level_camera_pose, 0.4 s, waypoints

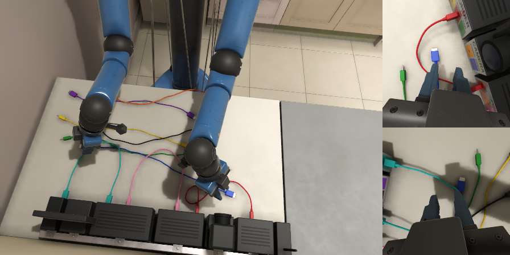R -318 802 285, -40 91 -13, -32 0 95, 29. L 118 802 144, 34 91 -25, -58 0 -81, 29. Base. Camera 888, 3 91 41, 100 -3 0
R421701321460591487468500595029 L529701286534591475442500419029 B500500500

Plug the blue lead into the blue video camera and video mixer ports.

R411708330458591500500500600029 L538708288540591486467500406029
